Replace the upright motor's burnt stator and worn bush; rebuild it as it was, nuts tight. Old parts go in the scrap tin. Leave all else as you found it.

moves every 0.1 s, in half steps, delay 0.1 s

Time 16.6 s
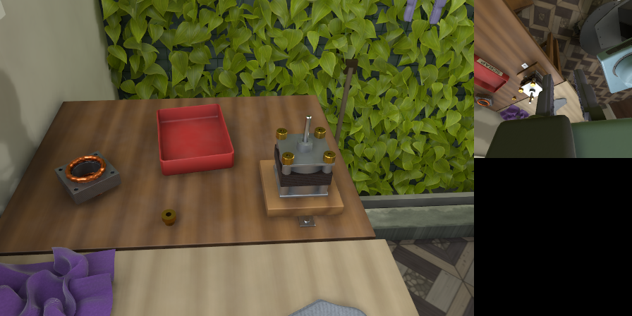C539 R568557404500600500594500465026e611497335

R467520472500586500500
R465520474500586500500
R466522475500588500500
R465522474500590500500
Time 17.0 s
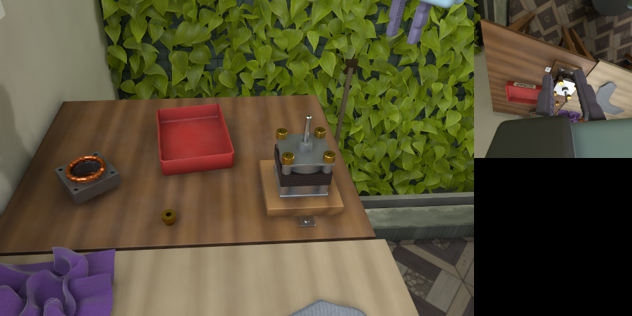C539 R561561398501600500554500416026e607497332

R467520472500590500500
R466520471501590502500
R466522471501592502500
R464524472500592500500
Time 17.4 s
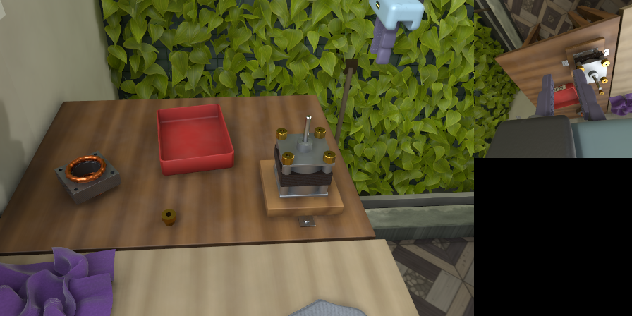C539 R553566392500600500489500401026e602498328

R464526472498592501500e474508485
R464528472500594500500e472510483
R469524476500584500500
R474520479500564500500
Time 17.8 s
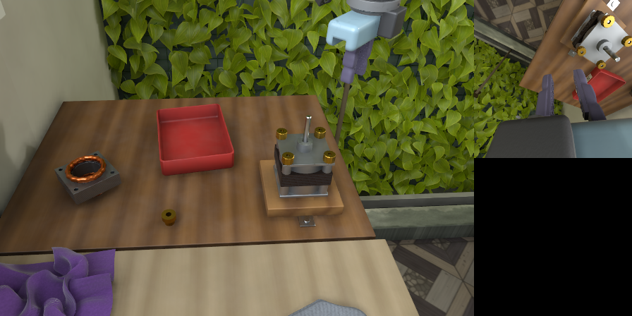C539 R546572386500600500427500431026e596500325

R484516485501546502500
R486518488500540500500e464516472
R484518489500540500500e438530451
R482522486500540500500e420546437
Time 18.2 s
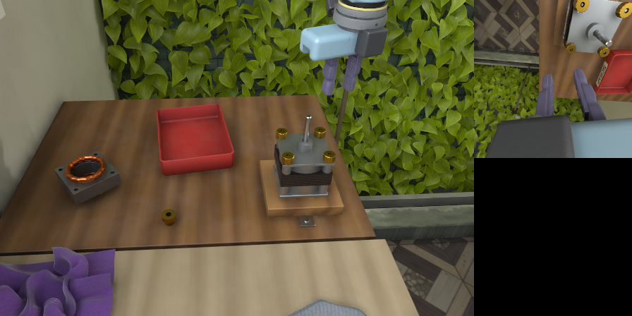C539 R542576382500600500406500466026e589503320

R484530485500544500500e408562434
R484538489500538500500e411568442
R491534494502520499500e438554464
R500524500e467532482
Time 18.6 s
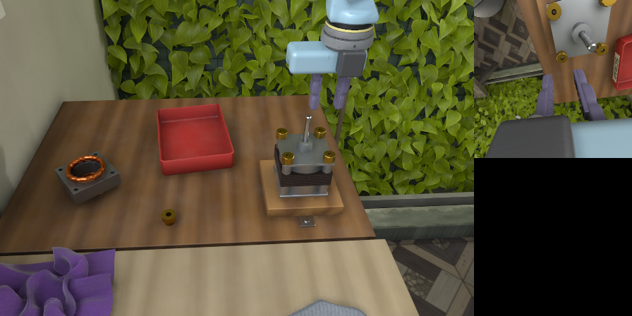C539 R538582379500600499400500496026e571515307

R503512500500500500500e485514494
R500502500
hold
hold
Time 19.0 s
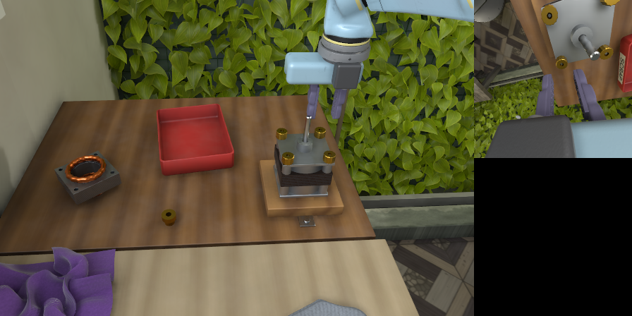C539 R538585379500600500400500498026e566519304

R499512498
R498524497e482520493
R498530497e470532487
R500530500e468536487
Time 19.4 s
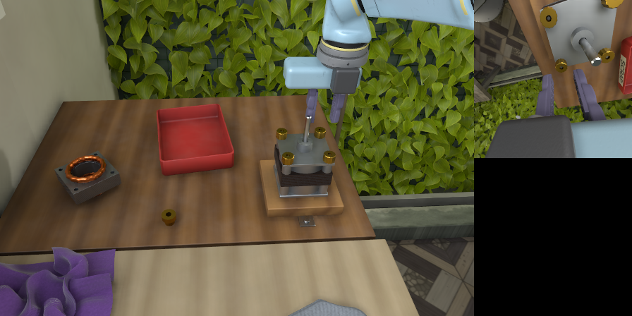C539 R537588379500600500400500498026e565521304

R501526502e473532490
R500518500e480526493
R496508498e485520494
R492504499e488516497
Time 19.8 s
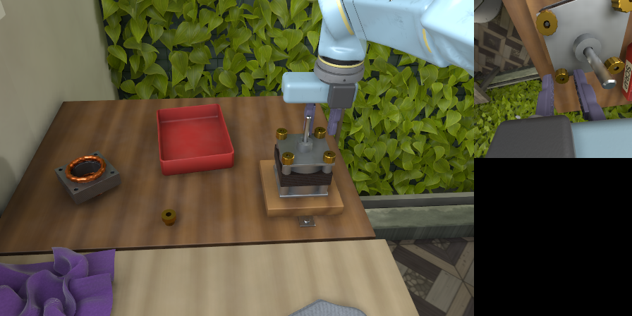C539 R537593379500600500400500498026e559528302

Re492510499
hold
hold
R498500501500500500474
